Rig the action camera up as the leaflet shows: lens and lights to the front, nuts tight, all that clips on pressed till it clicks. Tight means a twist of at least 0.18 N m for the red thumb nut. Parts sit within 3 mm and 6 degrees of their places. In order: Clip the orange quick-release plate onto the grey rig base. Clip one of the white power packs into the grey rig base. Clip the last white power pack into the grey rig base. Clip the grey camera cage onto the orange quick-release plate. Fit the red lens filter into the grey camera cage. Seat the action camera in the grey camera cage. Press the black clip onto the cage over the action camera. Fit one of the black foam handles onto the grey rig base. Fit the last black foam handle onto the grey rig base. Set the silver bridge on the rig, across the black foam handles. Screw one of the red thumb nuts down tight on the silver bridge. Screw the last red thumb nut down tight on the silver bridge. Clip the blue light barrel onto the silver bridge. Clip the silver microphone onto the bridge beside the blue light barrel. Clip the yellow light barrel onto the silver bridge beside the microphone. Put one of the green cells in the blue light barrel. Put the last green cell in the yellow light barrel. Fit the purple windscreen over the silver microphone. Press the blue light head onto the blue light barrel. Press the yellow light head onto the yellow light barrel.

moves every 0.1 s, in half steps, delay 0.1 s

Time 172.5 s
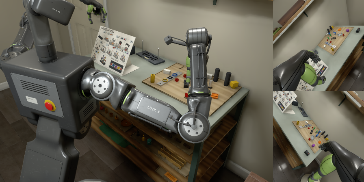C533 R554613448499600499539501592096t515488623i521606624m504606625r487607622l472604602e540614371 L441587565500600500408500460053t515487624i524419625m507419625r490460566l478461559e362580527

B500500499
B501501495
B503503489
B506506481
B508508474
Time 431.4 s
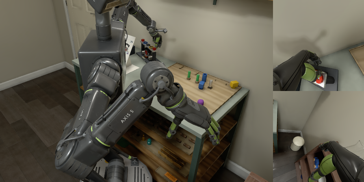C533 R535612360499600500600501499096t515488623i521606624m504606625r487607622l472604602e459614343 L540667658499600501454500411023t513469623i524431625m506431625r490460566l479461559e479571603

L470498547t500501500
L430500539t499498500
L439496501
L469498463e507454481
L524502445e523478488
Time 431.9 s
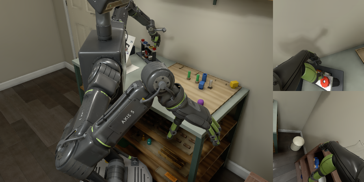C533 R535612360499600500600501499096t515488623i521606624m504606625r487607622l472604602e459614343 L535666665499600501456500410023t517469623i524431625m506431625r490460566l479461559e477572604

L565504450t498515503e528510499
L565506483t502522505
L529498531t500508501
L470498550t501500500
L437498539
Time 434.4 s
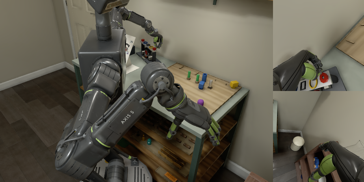C533 R535612360499600500600501499096t515488623i521606624m504606625r487607622l472604602e459614343 L538666660499600501415499447004t515462623i524443625m506442625r490460565l479461559e464584608

Lt500504501
Lt500512501i500493500m500493500
Lt500521500i500487500m500487500
Lt500524500
Lt500525501
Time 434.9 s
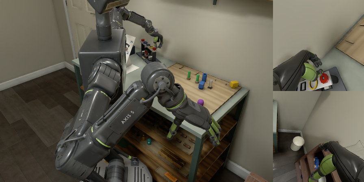C533 R535612360499600500600501499096t515488623i521606624m504606625r487607622l472604602e459614343 L538666661499600501415500447015t515465623i524435625m506434625r490460566l479460559e464584608

Lt499525501
Lt500525502
Lt500526502
Lt500526502
Lt500526502
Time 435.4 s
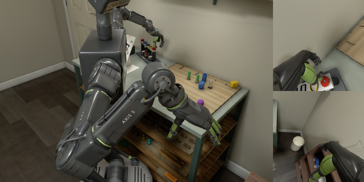C533 R536612360499600500600501499096t515488623i521606624m504606625r487607622l472604602e459614343 L539666661499600501415500447030t515473622i524428625m506428625r490460566l479460559e464584608

Lt500525502
hold
Lt501523501
hold
hold
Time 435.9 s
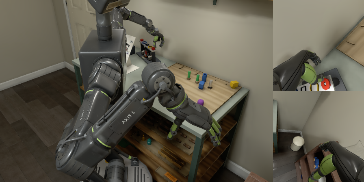C533 R536612360499600500600501499096t515488623i521606624m504606625r487607622l472604602e459614343 L539665661499600501415500447037t514480624i524428625m506428625r490460566l479460559e464584608

hold
L468514509498500501500t501507501i500503500m500504500
L450518517496500500500t501495499m500504499r500500499
L472518489498492501500t498482495i499509498m500509497r500500497l500500498
L511514453501486502500t496478492i498514497m500514495
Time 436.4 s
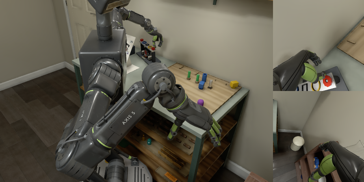C533 R536612359499600500600501499096t515488623i521606624m504606625r487607622l472604602e459614343 L536665663500600499415499447025t522470624i524430625m506430625r490460566l479460559e462585608

L543508447500484500500t499513504i500499501m500499501r500500501l500501501
L558506483499480498500t504524507i501494502l500500502e540508503
L527498532500476500500t500527507e523526507
L473498562500476500500t500508501m500497501
L442498546502478499500t500499499l501500500
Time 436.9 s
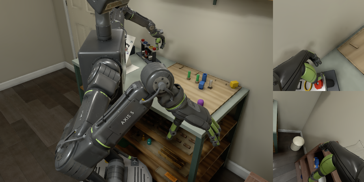C533 R535612359499600500600501499096t515488623i521606624m504606625r487607622l472604602e459614343 L542667660498600499426498433030t515477625i524432625m506432625r490460566l478461559e469583608

L439498501502478499500
L477498460502480499500t497501500
L532500438500482500500e544458484
L568500446497486499500t503506502e538498497
L570500484498492497500t514507503
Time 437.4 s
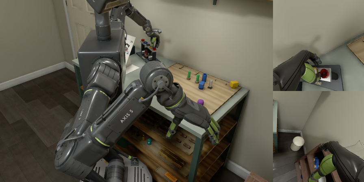C533 R535612360499600500600501499096t515488623i521606624m504606625r487607622l472604602e459614343 L533667661498600501441499419024t501470622i524431625m506431625r490460566l479461560e473572605

L543498520t522504504
L486498542t525499503
L450500533t525496502
L447500498t517497500
L475500464
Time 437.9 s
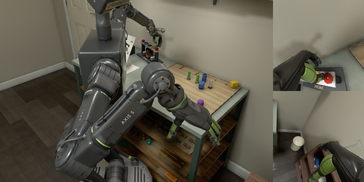C533 R535612360499600500600501499096t515488623i521606624m504606625r487607622l472604602e458614343 L537667665499600499443499418031t519477625i524431625m506431625r490460566l479461560e473577606

L530500446e539464483
L566500454t502501500e543494494
L569500490t506501500m500503499
L542500526t514495500
L486500553t513484499
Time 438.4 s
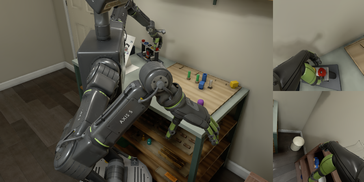C533 R534612360500600500600500499096t515488623i521606624m504606625r487607622l472604602e459614343 L539667658498600500444499417042t511489625i524431625m506431625r490460566l479461560e477573604

L460502546t511477498
L483502511t505471497
L513498480t504473496
Lt503482496
L516498488t505487497
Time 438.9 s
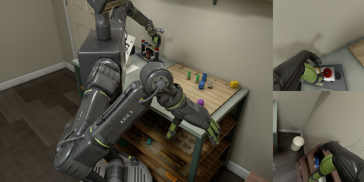C533 R535612360499600500600501499096t515488623i521606624m504606625r487607622l472604602e459614343 L536667663498600499444499417027t517474624i524431625m506432625r490460566l479461560e475574605

Lt506492498
Lt505499500
Lt505503501
Lt505506502
L512498490t505512502i500496500m500496500
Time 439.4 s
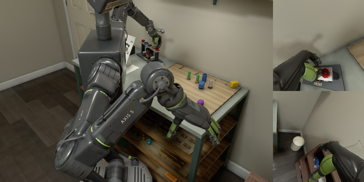C533 R535612360499600500600501499096t515488623i521606624m504606625r487607622l472604602e459614343 L537668662499600500444499417016t516463621i524431625m506432625r490460566l479461560e476573605

L520498476t505515503e521486492
L524498466t507517503i500497500e524482490
L520498468t510521504e515490493
L515498474t515525504e506498499
Lt517527504e503502501
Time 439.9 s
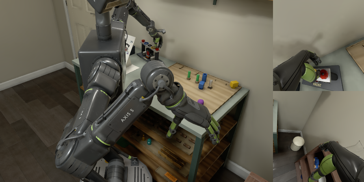C533 R535612361499600500600501499096t515488623i521606624m504606625r487607622l472604602e459615343 L538667660499600500444500417020t508463621i524428625m506428625r490460566l479461560e478570603

Lt519530504
Lt522531503
Lt524532502
Lt514509504i500510500m500509500
Lt510492502i500512500m500512500
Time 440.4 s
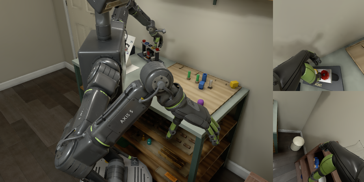C533 R535612360499600500600501499096t515488623i521606624m504606625r487607622l472604602e459615343 L538667660498600501443499418035t506477623i524428625m506428625r490460566l479461560e478570603

Lt499500500i500511500m500511500
Lt498494499i499499499m500498499r500500499
L500502504500500500500t501484497i499501498m500499498r500500497l500500498 B500500500
Lt502470494i498506496m499504495
Lt502467493i499509496m499508495r500500497l501500497
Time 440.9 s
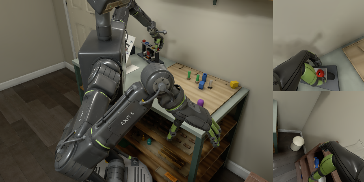C533 R535612359499600500600501499096t515488623i521606624m504606625r487607622l472604602e458614343 L540668656499600499443498418039t515490625i523437625m506436624r490460565l479461559e479571603

Li499506498m499507497r500500497
Lt502471494r500500497l501500498
Lr500500497l500500498
L502502503500500500500t503470493m500510496r500500497l500500498
Ll500500498
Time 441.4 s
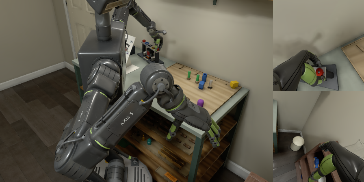C533 R535612359499600500600501499096t515488623i521606624m504606625r487607622l472604602e458614343 L539668655498600499443498418030t514486624i522446621m506435624r490460560l479460554e479570603

Lr500499498l500499498
Ll500499498
Lr499499498
Lt503474494i500498500m499509496r499500500
Lt502484497i501489502m499501499r500500503l500500502
Lt501496500i502480504m500491501r500501504l501501506
Lt501500500i502479503m500488501r500500507l500501504
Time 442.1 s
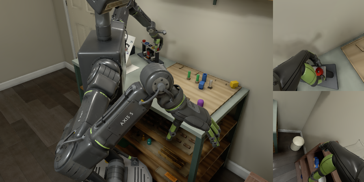C533 R535612359499600500600501499096t515488623i521606624m504606625r487607622l472604602e458614343 L539668654498600498443498418033t514484624i522439623m506433624r490460559l479460553e479570603

Lm500488502
Lt500499500m500494501l500500502
Lr500500502
Lt500496500
L498498501502500499500t500493500i500501501m500502500l500500501
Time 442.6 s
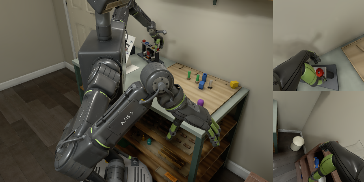C533 R535612359499600500600501499096t515488623i521606624m504606625r487607622l472604602e458614343 L540668655498600498443498418051t515488624i524422625m506421625r490460566l479461558e479570603

L494490502502500496500t501485499i499506500m500506499r500500498l500500499
L491488501t501477496i499510499m500509498r500500497l500500497
L491488496503500498500t502468492i499514497m499513496r500500497l501499497
L493490497t502470492r500500497l501499498
Lt498502500i501495501m500496502r500500502l501501503
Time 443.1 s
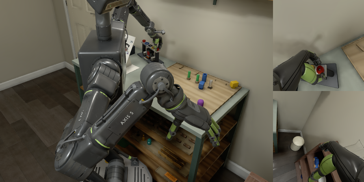C533 R535612359499600500600501499096t515488623i521606624m504606625r487607622l472604602e458614343 L537667654500600500443500418026t517475624i523434624m506433622r490460563l479460556e479567601

Lt497508501r500500502
Lt496510501i501492502r500499503
Lr500500502
Lt500501500r500500501l500500501
L498498497500498500500t501498500i500501500
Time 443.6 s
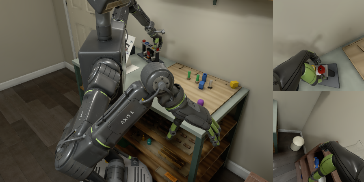C533 R535612360499600500600501499096t515488623i521606624m504606625r487607622l472604602e458614343 L537666655500600500443500418040t514482624i524426625m506427625r490460566l479461559e479566601

L499496491500484500500t501497500
L500494488500470500500e507494496
L501494494499464498500e511496495
L501496497500464500500
L500498500500464500500
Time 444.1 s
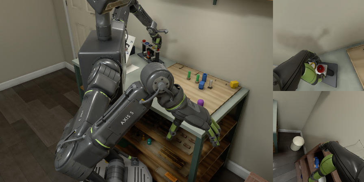C533 R535612359499600500600501499096t515488623i521606624m504606625r487607622l472604602e458614343 L537666653501600500463500407037t515479624i524427625m506427625r490460566l479461560e480566600

L500500500500464500500
L499500498500464500500
L501498497500464500500
L500498500498464501500
L500500500498464501500e522510501
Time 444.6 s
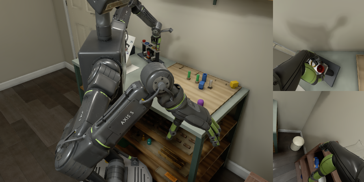C533 R535612359499600500600501499096t515488623i521606624m504606625r487607622l472604602e458614343 L537665653500600500497500400037t515479624i524427625m506427625r490460566l479461560e483568601

L500500500500464500500
L500498500500464500500
L499502498500464500500
L499504498500466500500
L500502500500478500500
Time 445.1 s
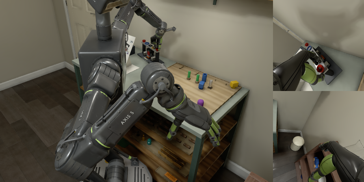C533 R535612359499600500600501499096t515488623i521606624m504606625r487607622l472604602e458614343 L537666653500600500534500406037t515479624i524427625m506427625r490460566l479461560e490573601

hold
L499498498
hold
Lt500494500i500506500m500506500
Lt500488500i500512500m500512500
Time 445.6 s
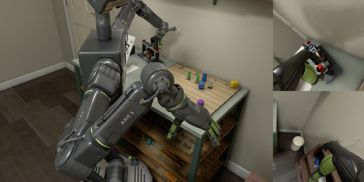C533 R535612359499600500600501499096t515488623i521606624m504606625r487607622l472604602e458614343 L537666653500600500537500407037t515479624i524427625m506427625r490460566l479461560e491573601

L498498501500502500500i500512500m500512500
L498498501500516500500t500497499i499502499m500502499
L498498501500530500500t501488496i499504498m500505497r500499498l500499498
L499500498500536500500t502475491i498509496m500509495r500500497l501500497e480484498
L497498499500536500500t503469487i498513495m499513494r500500497l501500497
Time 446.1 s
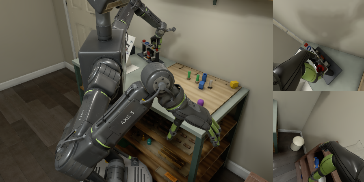C533 R535612359499600500600501499096t515488623i521606624m504606625r487607622l472604602e458614343 L537667653500600500522500403020t516471624i524437625m506435625r490460565l479461559e488572602

L497496499500536500500t502471488r500500497l501500497
L498498501502536499500t501471488i498514495m499515494r500500497
L497496502502536499500i498515495r500500497l500500498
L497496502500534500500r500500497l500500498
L498496501500522500500l500500498
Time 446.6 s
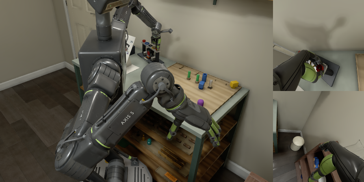C533 R535612359499600500600501499096t515488623i521606624m504606625r487607622l472604602e458614343 L537667653500600500488500401017t517469624i524437625m505436625r491460560l479461555e483569601

Lr500499497l500499498
hold
hold
Lt499485495i499507498m500507497
L499496503500498500500t500499500i500501500m500501500r500501501l500501501
L499496503500486500500t500502500i500498500m500498500
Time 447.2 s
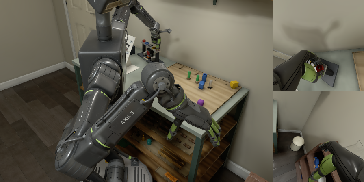C533 R535612359499600500600501499096t515488623i521606624m504606625r487607622l472604602e458614343 L537666653500600500482500402019t517471624i524437625m505436625r491459557l479460552e481568601

L498494501500470500500t500500499i500499500m500499500e518504498
L499496498500464500500t500501500i500497500m500497500
L498496497500466500500t500499500i500499500m500499500
L479498485500478500500t500501500i500497500m500498500
L471500476500490500500
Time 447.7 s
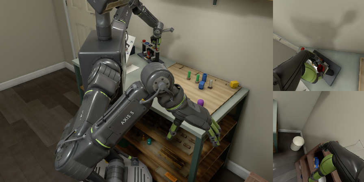C533 R535612359499600500600501499096t515488623i521606624m504606625r487607622l472604602e458614343 L536666652500600500509500400025t517473624i525431625m505433625r491460558l478461553e485568601

L514500484500490500500e518506498
L565500502500484500500i498505499e546542506
L555500527498478501500i499507499e541550509
L512500542497478499500m500505499e515534509
L454500522500484500500t500501500i500501500m500503499r500500501l500500501e480498506
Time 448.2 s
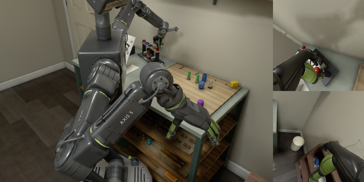C533 R535612359499600500600501499096t515488623i521606624m504606625r487607622l472604602e458614343 L542666655500600500523500403026t516474624i524433625m505431625r491460558l478461553e491574602

L423498487502490499500t499501500i500499500m501500500r500500503l500500502e457466499
L444498460i500498500r500500503e471464492
L485498453t491496499r500500503e499480491
L547498480t497498500r499500503l500500503e529514498
L579498516498500501500m500499500r499500503l501500504e549540502
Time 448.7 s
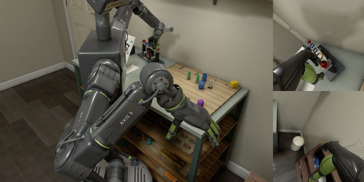C533 R534612359499600500600501499096t515488623i521606624m504606625r487607622l472604602e458615343 L533666650500600501530501405030t515475624i523429625m506432625r491460562l478461555e486569601

L561500537t501500500i501505500r500500502l501500502e532540506
L513500544l501500501
L455498519r500500501l500500501
L422496485e444464502
L441498459t497500500i500499500
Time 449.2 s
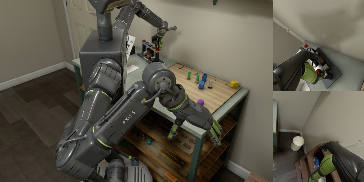C533 R536612360499600500600501499096t515488623i521606624m504606625r487607622l472604602e458614343 L538666656501600500529499404028t522475624i524432625m506431625r490460565l479461559e489576603

L481502451t491500501
R498500497 L536504475t489500501
L578498512e550538501
L560500535t499500500i500506499e537536503
L516500544
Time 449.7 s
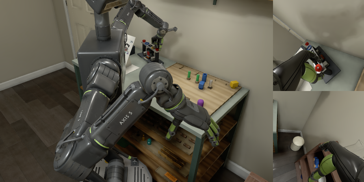C533 R534612359499600500600501499096t515488623i521606624m504606625r487607622l472604602e458614343 L541666653500600500530500405031t514476625i524430626m506428626r490460565l479461559e490574602

L463498523i500501500r500499501
L429496493e447468503
L438498466e464460495
L469500451
L517502463m501499501
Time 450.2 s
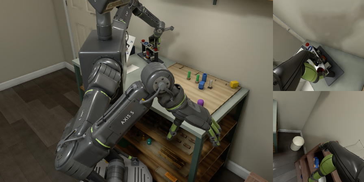C533 R535612359499600500600501499096t515488623i521606624m504606625r487607622l472604602e458614343 L533666651500600500530500405029t518476625i524432625m506431625r490460566l479461559e484571602

L569496501t495499499e542534502
L570500529t499500499
L532502544m500504499
L482498535t501500500e493504504
L440496502e462472500
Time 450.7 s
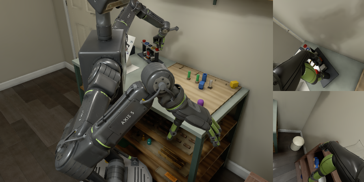C533 R535612359499600500600501499096t515488623i521606624m504606625r487607622l472604602e458614343 L542666657500600500530500405029t514475624i524431626m507431626r490460566l479461559e490578603

L433496481
L476502477
L515506483
L518504491t489501500m500499500
L509498499t494500500
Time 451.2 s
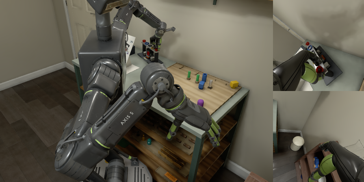C533 R535612359499600500600501499096t515488623i521606624m504606625r487607622l472604602e458615343 L537666653500600500530500405029t515475624i524431626m506431625r490460566l479461559e486575603

Lt499500500
Lt501500500
L498498497500498500500
L491498494500490500500
L489498493500484500500
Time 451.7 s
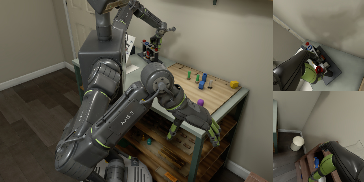C533 R535612359499600500600501499096t515488623i521606624m504606625r487607622l472604602e458615343 L537666653500600500531500405029t514475624i524431626m506431625r490460566l479461559e486575603

L492498495500482500500
L498500497500484500500
L499500498
hold
hold
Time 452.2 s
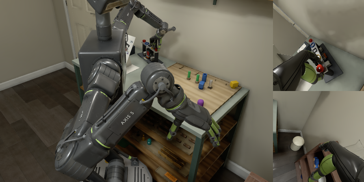C533 R535612359499600500600501499096t515488623i521606624m504606625r487607622l472604602e458615343 L536667652500600500542500409029t515475624i524431626m506431625r490460566l479461559e488576603

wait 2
Lt500492500i500506500m500505500
L500498500t500491500
Lt500496500i500506500m500505500
Li500502500m500501500
Lt502486495i499507497m500507497r500500498l500500499
Lt503473490i498512495m499512494r500500497l500500497
L500498500500504500500t504467486i497515494m499515493l501500497
